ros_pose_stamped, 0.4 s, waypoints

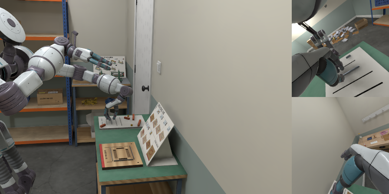R 701 -213 1435, 83 35 -43, 39 -92 2, 119, tips 21 -14 152, 30 130 154, 6 130 155. L 648 401 877, 0 0 -100, 98 22 0, 13, tips 21 -41 153, 33 -74 154, 9 -75 154. Base. Camera 956 -1736 1729, -2 95 -30, 100 3 3
right_pose: {position: {x: 0.7015, y: -0.2126, z: 1.4354}, orientation: {x: -0.828, y: -0.177, z: -0.524, w: 0.097}}
right_gripper: {position: 0.1190}
right_thumb: {thumb_x: 0.0213, thumb_y: -0.0136, thumb_z: 0.1519}
right_index: {index_x: 0.0299, index_y: 0.1296, index_z: 0.1536}
right_middle: {middle_x: 0.0058, middle_y: 0.1302, middle_z: 0.1545}
left_pose: {position: {x: 0.6483, y: 0.4009, z: 0.8771}, orientation: {x: 0.625, y: 0.781, z: 0.001, w: 0.002}}
left_gripper: {position: 0.0133}
left_thumb: {thumb_x: 0.0209, thumb_y: -0.0409, thumb_z: 0.1526}
left_index: {index_x: 0.0331, index_y: -0.0744, index_z: 0.1545}
left_middle: {middle_x: 0.0090, middle_y: -0.0747, middle_z: 0.1541}
base: {forward: 0.0000, left: 0.0000, turn_left: 0.000}

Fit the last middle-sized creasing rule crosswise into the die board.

right_pose: {position: {x: 0.7015, y: -0.2126, z: 1.4353}, orientation: {x: -0.828, y: -0.177, z: -0.523, w: 0.097}}
right_thumb: {thumb_x: 0.0212, thumb_y: -0.0135, thumb_z: 0.1519}
left_pose: {position: {x: 0.6449, y: 0.4113, z: 0.8719}, orientation: {x: 0.625, y: 0.781, z: -0.001, w: 0.004}}
left_gripper: {position: 0.0132}
left_thumb: {thumb_x: 0.0210, thumb_y: -0.0417, thumb_z: 0.1526}
left_index: {index_x: 0.0331, index_y: -0.0736, index_z: 0.1545}
left_middle: {middle_x: 0.0090, middle_y: -0.0744, middle_z: 0.1540}
